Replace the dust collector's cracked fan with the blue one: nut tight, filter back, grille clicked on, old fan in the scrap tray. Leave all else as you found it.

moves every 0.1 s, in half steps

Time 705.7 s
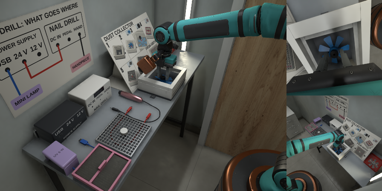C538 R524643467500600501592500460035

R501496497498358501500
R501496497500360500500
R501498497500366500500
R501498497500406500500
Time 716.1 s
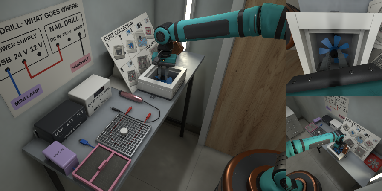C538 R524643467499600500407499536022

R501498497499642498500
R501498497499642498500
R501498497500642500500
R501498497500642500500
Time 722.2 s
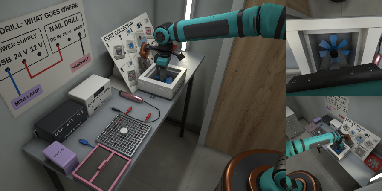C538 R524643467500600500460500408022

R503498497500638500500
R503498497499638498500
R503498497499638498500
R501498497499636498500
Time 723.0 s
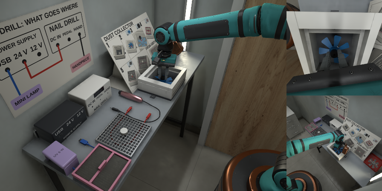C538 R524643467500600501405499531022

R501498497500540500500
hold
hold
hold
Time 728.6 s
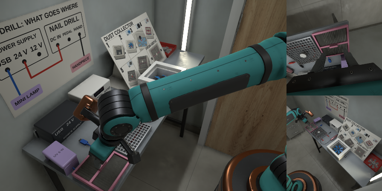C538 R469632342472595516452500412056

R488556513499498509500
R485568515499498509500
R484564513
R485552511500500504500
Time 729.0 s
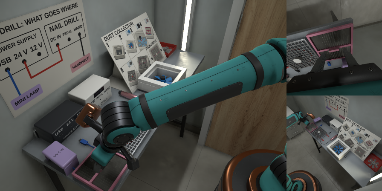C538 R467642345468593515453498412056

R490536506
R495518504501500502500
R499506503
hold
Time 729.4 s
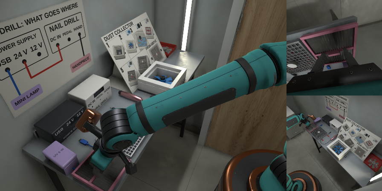C538 R465647345467593515453498412056

hold
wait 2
R504496505
hold
hold
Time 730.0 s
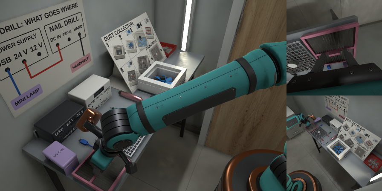C538 R465647346467593515453498412056

hold
R501498502
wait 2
R503496501500500500460
R503496501500500500460
R503496501500500500460
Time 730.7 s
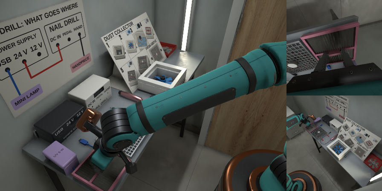C538 R465647346467593516453498412035

R501498502500500500465
hold
hold
R503496501
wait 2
R503466501
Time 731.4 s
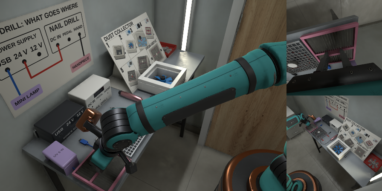C538 R465647346467593516453498412035

R503434503
R508396514
R517384530
R530392561499500498500
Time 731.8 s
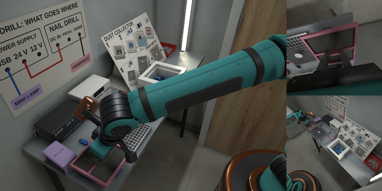C538 R466634348467593516453498412035

R543416588
R555450612
R559474623501502497500
R563490627
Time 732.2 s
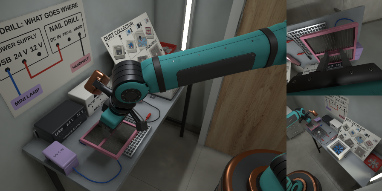C538 R474623364468593515453498412035

R562494630
R562498630
R562498630501500497500
R561498628
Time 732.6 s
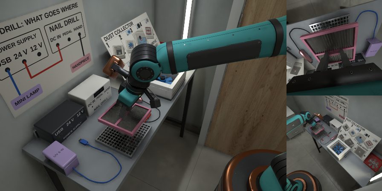C538 R484623386469594515453498412035

R563498627
R563496627
R564496629
R562498630501502497500
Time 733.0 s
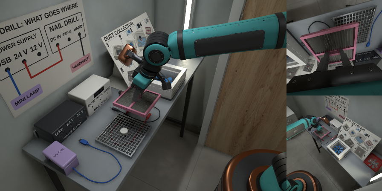C538 R494623407469594515453499412035

R561498628
R561498628
R563498627501500497500
R563498627
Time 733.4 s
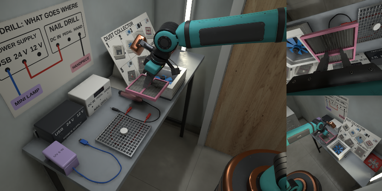C538 R505623429470594515452499412035

R561498628
R561498628501500497500
R561498626
R558504621
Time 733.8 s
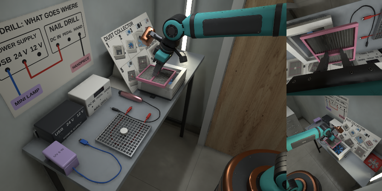C538 R515623451471595515453499412035

R554512610
R541524583
R527530554
R513524525
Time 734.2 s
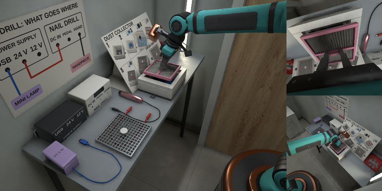C538 R523627466472595515453500412035

R506514508
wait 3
R501496497
hold
R500496496
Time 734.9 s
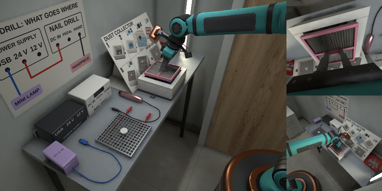C538 R523629468472595515452500412035

hold
hold
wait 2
R501498497
R502502495
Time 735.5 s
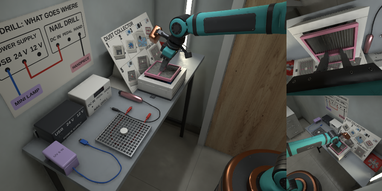C538 R523629467472595515452500412035

R502506495
R503510497
R501510497
R502510499
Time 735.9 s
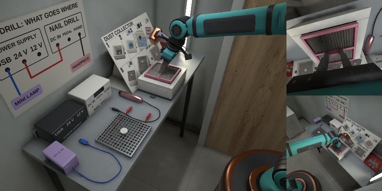C538 R523631467472595515452500412035

R501510497
R502512499
R501512497
R501512497
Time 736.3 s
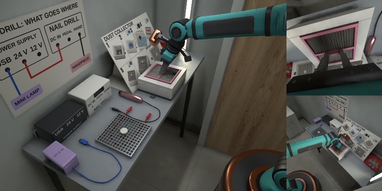C538 R523633467472595515452500412035

R501510497
R501510497
R502508499
hold
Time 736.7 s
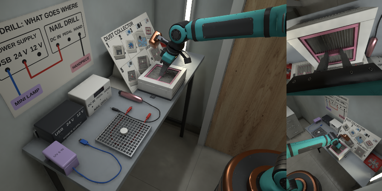C538 R523635467472595516453501412035

R501496497
R501496497
hold
hold
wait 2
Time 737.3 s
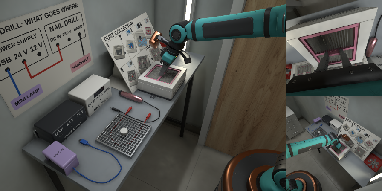C538 R523635467472595515452500412035

R501498497500500500521
hold
hold
R502496499
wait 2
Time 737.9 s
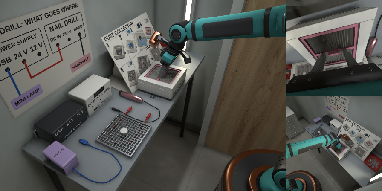C538 R523635467472595515452500412056

hold
R507470491500500500496
R511446480
R503438455
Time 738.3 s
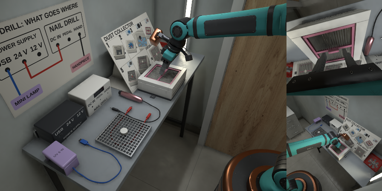C538 R524630466472595515453500412052

R486454430
R464472402
R450484384
R444492374
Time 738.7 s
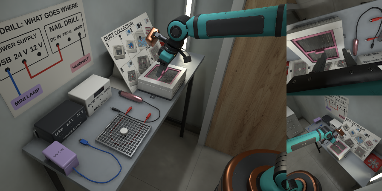C538 R518625450472595516452500412052

R442496370501498502500
R442498370
R440500371
R440504371
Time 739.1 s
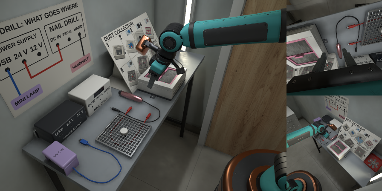C538 R508625428472595516453501412052

R440508371498498501500
R440512371
R440514371499498503500
R441516373
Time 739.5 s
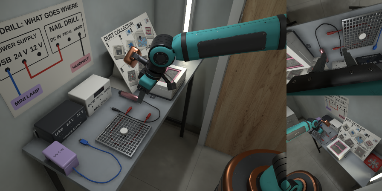C538 R497628407471594516454501411052

R442516375
R446516379498498501500
R450514389
R459510411
